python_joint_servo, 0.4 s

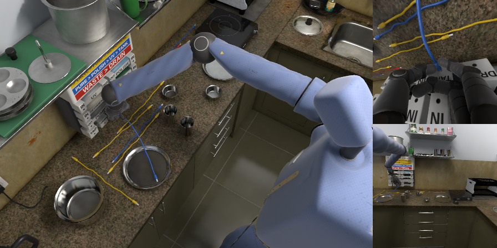R joints 94 5 -123 62 -66 -8 85, 1027 -63 136, 35 -27 -90, 45 89 -9, 0, tips 0 -7 166, 15 15 176, -15 -25 119. Torso joints 859. Base. Camera 200 567 1502, 30 -47 -83, -84 -54 0
arm.servo_j([1.640, 0.082, -2.148, 1.074, -1.143, -0.137, 1.491])
arm.gripper.move(0.000)
arm.move_thumb(0.000, -0.007, 0.166)
arm.move_index(0.015, 0.015, 0.176)
arm.move_middle(-0.015, -0.025, 0.119)
torso.move(0.859)
base.move(0.000, 0.000, 0.000)

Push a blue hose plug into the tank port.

arm.servo_j([1.631, 0.089, -2.126, 1.068, -1.147, -0.161, 1.481])
arm.move_thumb(0.000, 0.010, 0.154)
arm.move_index(0.015, -0.010, 0.165)
torso.move(0.857)
